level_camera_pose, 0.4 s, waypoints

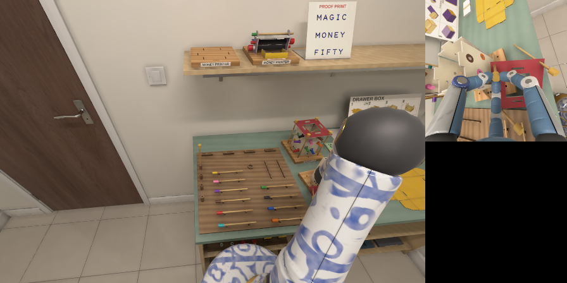R 504 620 405, 64 69 33, -40 67 -63, 9, tips 0 -15 146, 12 8 146, -7 4 145. Base. Head -2 43. Camera 1563, 0 68 73, 100 0 0
R626655351564569533460567437009t500500500i500500500m500500500 B500500500 E500500

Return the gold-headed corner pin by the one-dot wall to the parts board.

R623651351564573524454561436000t500510495i489491494m510494493
